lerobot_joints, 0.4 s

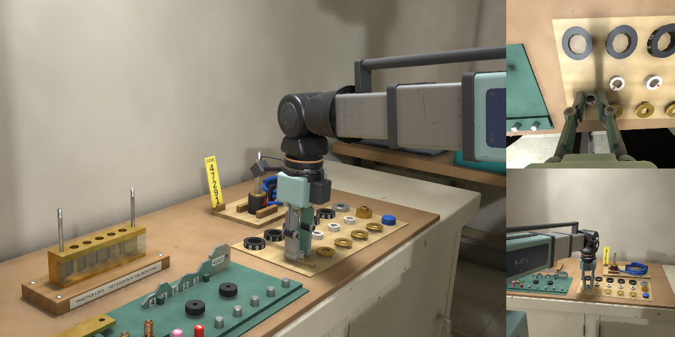R joints 19 80 97 91 0 -80 -17, 654 -210 20, 0 0 -100, -4 -100 0, 21. Torso joints 600. Base. Camera 159 579 412, 58 -77 -27, -79 -61 4
{"j1.pos": 19.1, "j2.pos": 80.2, "j3.pos": 97.1, "j4.pos": 90.9, "j5.pos": 0.0, "j6.pos": -80.2, "j7.pos": -17.1, "grip.pos": 22, "t1.pos": 599.6, "forward.pos": 0.0, "left.pos": 0.0, "turn_left.pos": 0.0}

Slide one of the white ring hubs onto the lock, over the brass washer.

{"j1.pos": 19.6, "j2.pos": 83.7, "j3.pos": 105.0, "j4.pos": 98.9, "j5.pos": 0.0, "j6.pos": -83.7, "j7.pos": -16.6, "grip.pos": 13, "t1.pos": 599.7, "forward.pos": 0.0, "left.pos": 0.0, "turn_left.pos": 0.0}
